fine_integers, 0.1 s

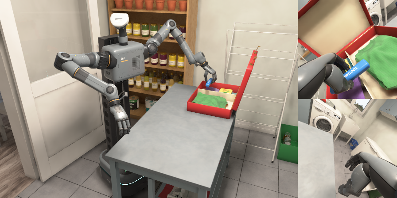R 563 -384 986, 0 0 -100, 98 -19 0, 57, tips 17 10 124, 27 83 125, 6 83 125, -16 83 121. L 389 603 942, 0 -2 -100, -92 -39 0, 26, tips 17 -26 123, 25 -68 125, 6 -69 124, -14 -68 121. Base. Camera 1565 -1035 1748, -69 58 -44, 65 76 -2
56296,-38406,98592,24210,20017,-18,5651,1674,1024,12370,2687,8331,12479,560,8319,12462,-1585,8337,12105,38942,60319,94229,26065,-17320,152,2566,1678,-2628,12320,2544,-6824,12515,560,-6863,12401,-1444,-6784,12111,0,0,0

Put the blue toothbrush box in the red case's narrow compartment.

56313,-38433,98581,24212,20016,-20,5658,1680,995,12369,2652,8355,12479,560,8339,12465,-1551,8359,12106,37985,63179,93815,26337,-17007,48,1119,1744,-3729,12039,2543,-6100,12364,560,-6744,12365,-1440,-6625,12076,1,1,-3
